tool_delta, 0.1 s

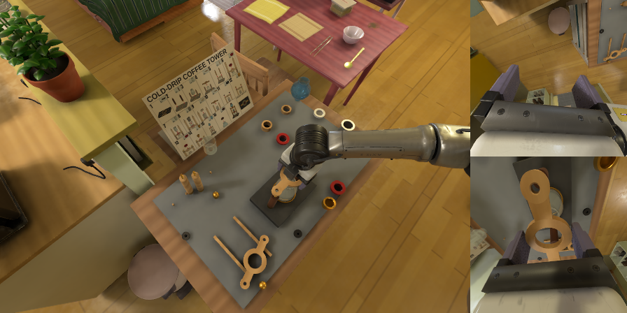R 174 636 262, 0 100 0, 69 0 -73, 73. L -525 268 -22, 0 100 0, 97 0 25, 94. Base. Head -15 63. Camera 838, 0 89 45, 100 0 0

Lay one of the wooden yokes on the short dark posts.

R501503505500500499487 L500500500 B500500500 E501500
